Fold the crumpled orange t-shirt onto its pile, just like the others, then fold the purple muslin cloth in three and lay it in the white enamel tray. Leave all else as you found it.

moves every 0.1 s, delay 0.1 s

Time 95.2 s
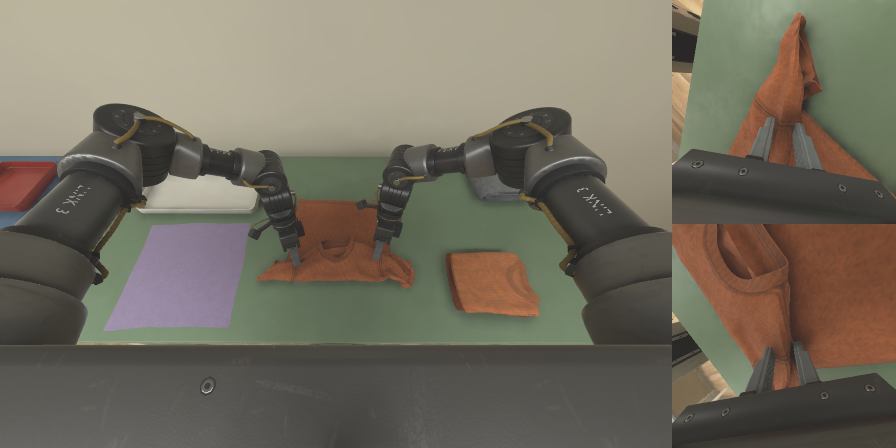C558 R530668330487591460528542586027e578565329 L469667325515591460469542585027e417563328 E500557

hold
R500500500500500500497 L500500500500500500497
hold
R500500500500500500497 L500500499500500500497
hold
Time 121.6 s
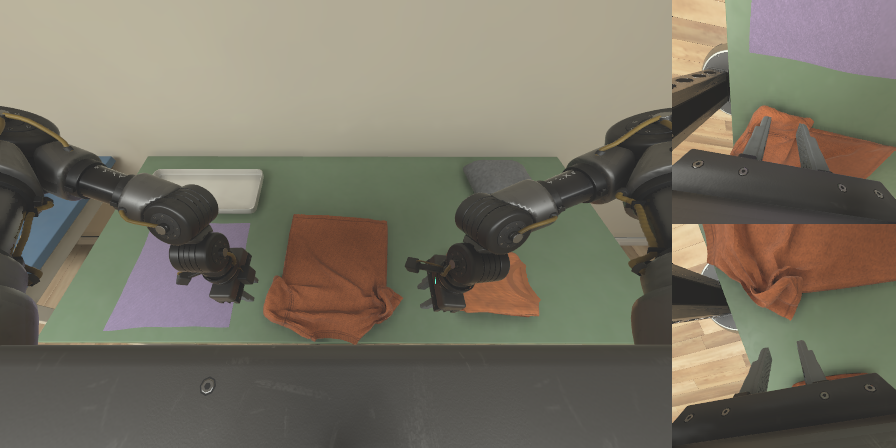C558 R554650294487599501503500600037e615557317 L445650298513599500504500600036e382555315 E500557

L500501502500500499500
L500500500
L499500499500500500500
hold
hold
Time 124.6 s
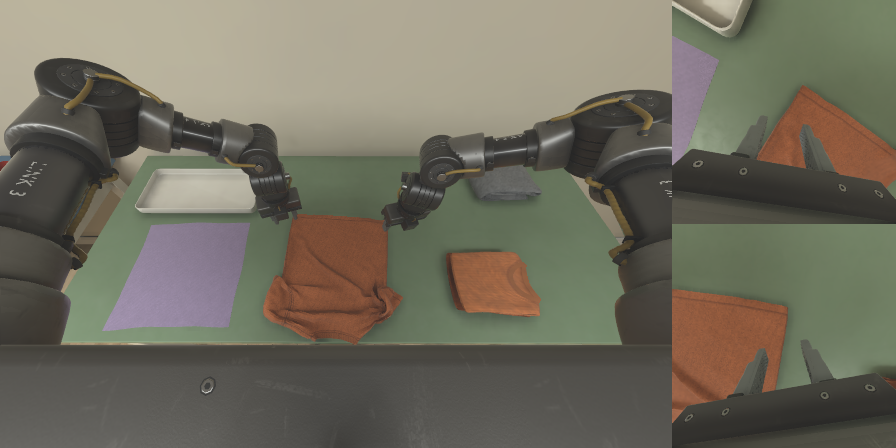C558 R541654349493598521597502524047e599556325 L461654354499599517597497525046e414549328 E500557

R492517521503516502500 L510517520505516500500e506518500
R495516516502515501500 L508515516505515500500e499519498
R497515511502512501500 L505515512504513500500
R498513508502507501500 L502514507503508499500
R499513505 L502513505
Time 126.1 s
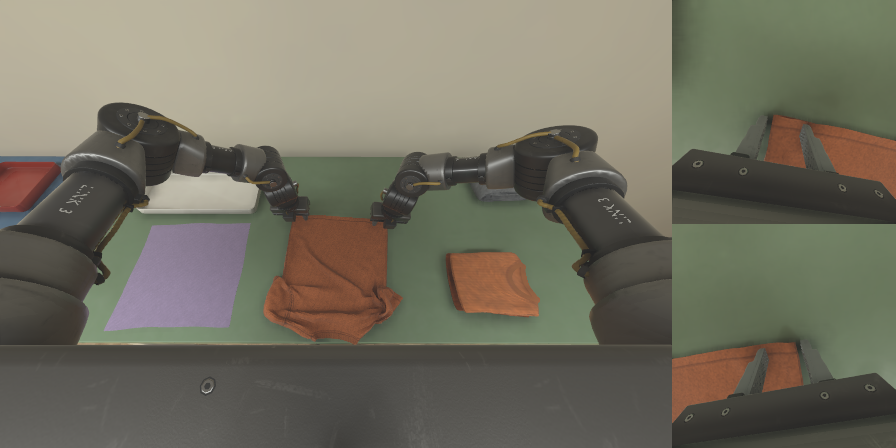C558 R538671361497596527600505494044e589569326 L466671366506596525600495495046e419563328 E500557

R497501500500500501497 L504501500500500500497
R497501500 L503501500
R497501500500500500497 L503501500500500499497
hold
R498501500500500500497 L500501500500500500497
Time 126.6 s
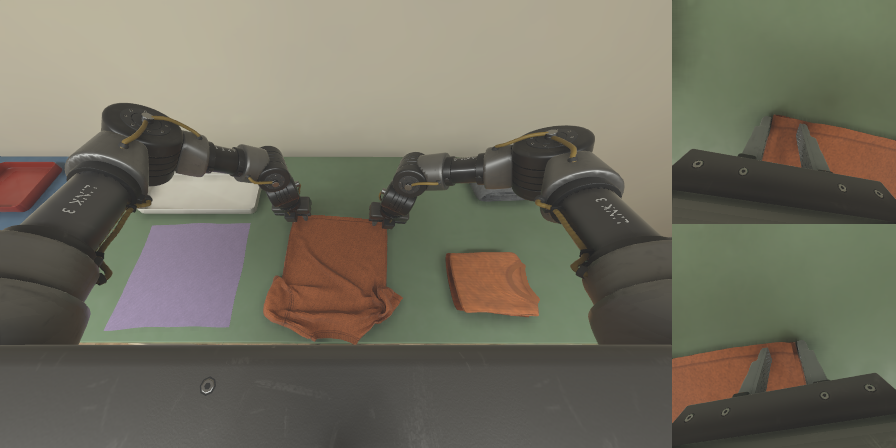C558 R536671361497596527600505495038e588570326 L467671366506596525600495495037e420563328 E500557

hold
R501500500499500500497 L500501500500500500497
hold
R501501501500500500497 L499501501500500500497
hold
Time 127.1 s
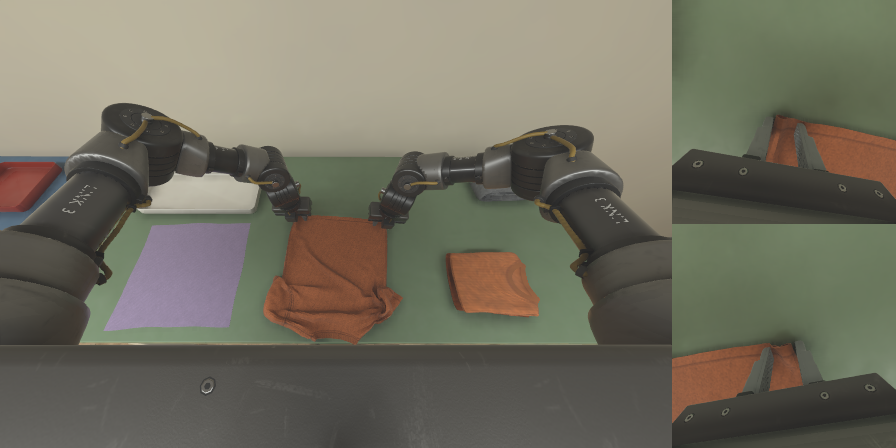C558 R536671361496597526600505494029e587569326 L467671366507596526600495495028e420563328 E500557

R501500500500500500497 L499501500500499500497
hold
R500501501500500500497 L499501500500500500497
hold
R500501500500500500497 L499501500500500501497
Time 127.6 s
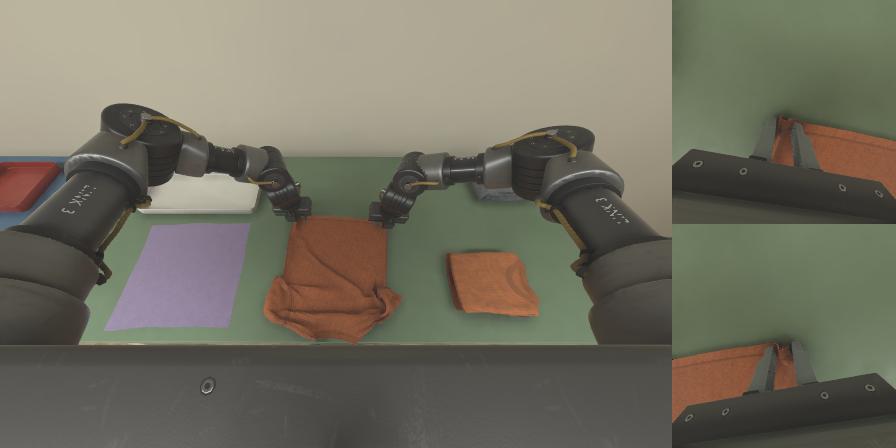C558 R536671361496596526600506495023e588570326 L467671366507596526600494495022e420563328 E500557

hold
R501501500500500500497 L499501501500500501497
hold
R501501500500500499497 L498501501500500500497
hold
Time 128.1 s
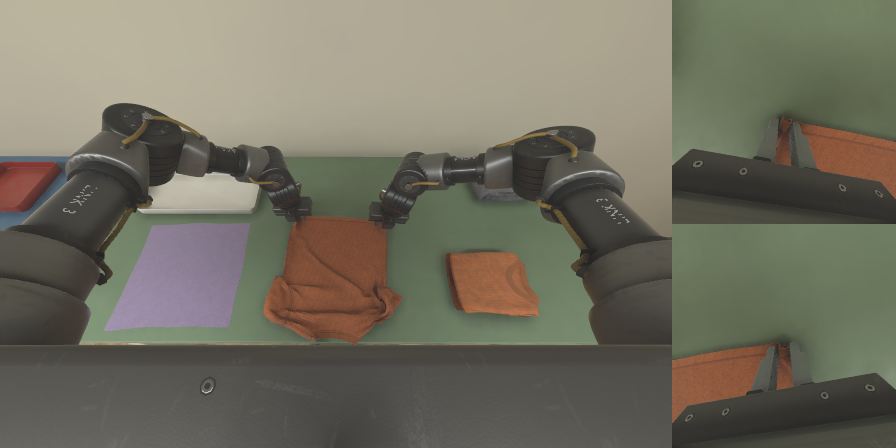C558 R536671361496596526600506495015e588570326 L468671366506596526600495495014e420563328 E500557

R500501501500500500497 L498501500500500500497
hold
R501501500500500500497 L499501500500500501497
hold
R501501500500500499497 L499501501500500501497
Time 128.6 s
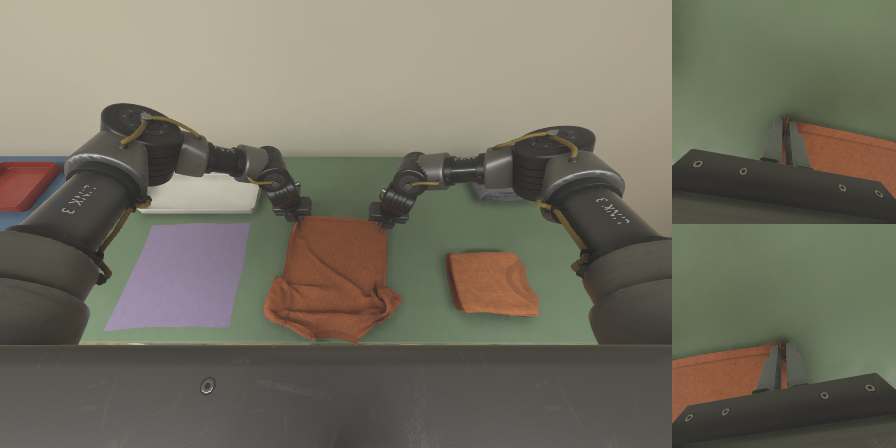C558 R536670361496596526600506495009e588570326 L468671366507596526600494495007e420563328 E500557

hold
hold
hold
hold
R501501501500500500496 L498502500500500500508
hold
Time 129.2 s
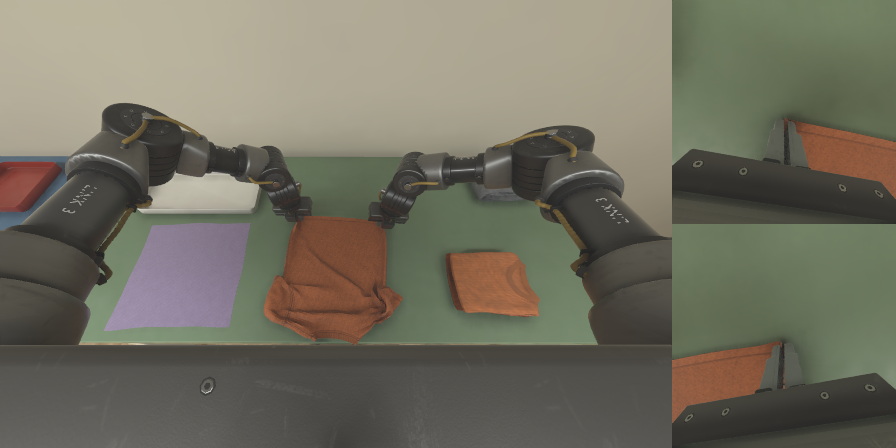C558 R536670361496596526600505495004e588570326 L468670366506596526600495495003e420563328 E500557

hold
R501501500500501499508 L499502501500500501508
R500501500500501499490 L499501501500500501490
L500501500
R499501501
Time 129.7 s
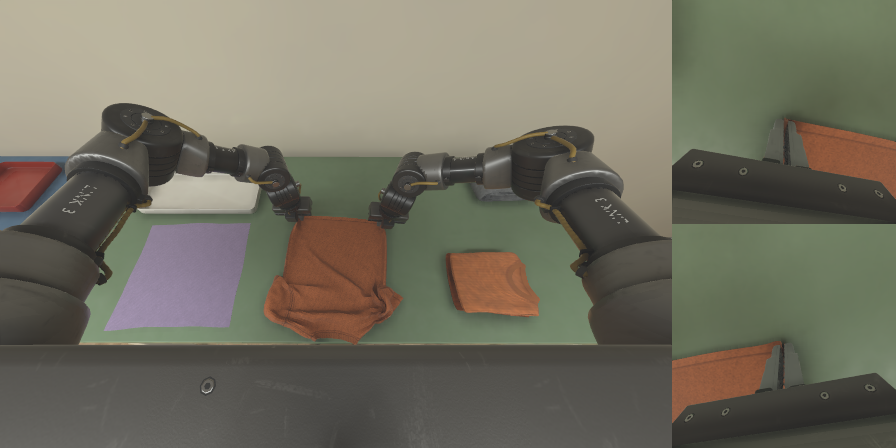C558 R536670361497596527600505494004e588570326 L468670366507596526600495495004e420563328 E500557

R498501500 L501501500
R498501500 L501501500
hold
R499501500
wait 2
R500500500500499500500 L499500500
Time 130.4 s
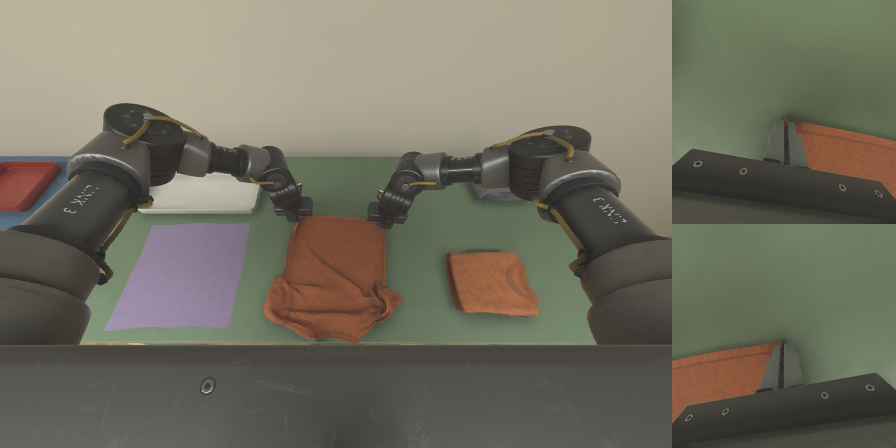C558 R535670361497596527600505494004e587570326 L468670366507596526600495495003e421563328 E500557

R499495500499498501500 L498496499499499499500
R498489499498497502500 L497489497498499498500
R497481498498496504500 L495481494497498497500
R496476496497494504500 L494475491497498496500
R496471495497494505500 L495471488496499496500
